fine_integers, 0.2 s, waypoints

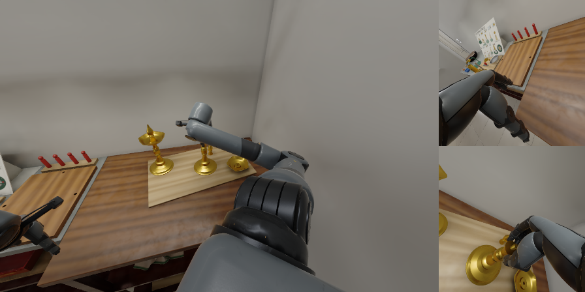R 409 -580 193, 0 0 -100, 40 -92 0, 28, tips 16 24 124, 26 69 125, 6 69 125, -13 42 57. L 606 -18 159, 0 0 -100, -100 0 0, 96, tips 17 13 122, 29 -106 123, 6 -107 125, -18 -107 121. Base. Head -65 38. Camera 87 -79 620, 33 -72 -61, -91 -42 0
40937,-57978,19323,-30705,-6433,-11,2847,1585,2398,12375,2554,6921,12467,560,6869,12495,-1345,4181,5698,60589,-1825,15883,-22214,22210,16,9600,1685,1262,12196,2906,-10596,12350,560,-10687,12460,-1799,-10704,12098,0,0,0,-11349,6585

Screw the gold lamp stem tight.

40900,-58049,19449,-30452,-7592,138,2953,1694,2397,12372,2552,7045,12447,560,6938,12467,-1326,4113,5713,60566,-1811,15939,-22214,22214,4,9600,1683,1262,12196,2906,-10595,12350,560,-10687,12460,-1799,-10704,12098,3,-2,0,-11345,6587
